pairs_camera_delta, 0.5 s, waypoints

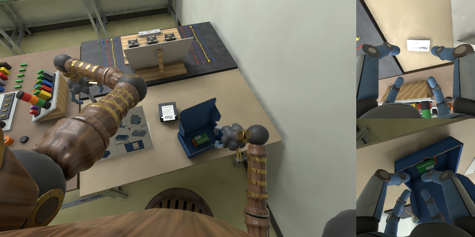R 238 106 912, -23 15 96, -70 -71 -6, 48, tips 0 -33 178, 33 0 179, 0 34 179, -34 0 179. L -539 -138 1028, -5 42 91, 65 70 -29, 108, tips 0 64 179, 64 0 179, 0 -64 179, -64 0 179. Base. Camera 1019, 0 -50 -87

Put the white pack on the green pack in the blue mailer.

R: position x=+0 y=+0 z=+0 grip=-1 thumb thumb_x=+0 thumb_y=+0 thumb_z=+0 index index_x=+0 index_y=+0 index_z=+0 middle middle_x=+1 middle_y=+1 middle_z=+0 ring ring_x=+0 ring_y=+1 ring_z=+0 | L: position x=-2 y=+86 z=+154 rotation rx=-5.2 ry=+2.2 rz=-1.4 grip=+1 thumb thumb_x=+0 thumb_y=+0 thumb_z=+0 index index_x=+0 index_y=+0 index_z=+1 middle middle_x=+0 middle_y=+0 middle_z=+1 ring ring_x=+0 ring_y=+0 ring_z=+0 | base forward=+0 left=+0 turn_left=+0.0
